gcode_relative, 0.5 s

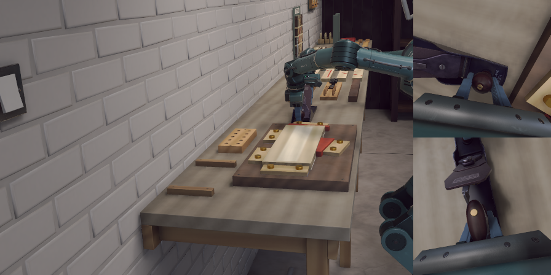R 530 -193 50, -1 43 -90, 100 1 0, 24. L 530 38 39, -3 -25 -97, -6 97 -25, 39. Base. Camera 245 2020 523, 31 -91 -27, -95 -30 -6

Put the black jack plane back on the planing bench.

T1 G91 G1 X-0.3 Y1.0 Z-3.7 A0.0 B0.2 C-0.1 S70.3
T2 G91 G1 X-0.6 Y-1.0 Z-4.9 A-0.1 B-0.2 C0.1 S65.8
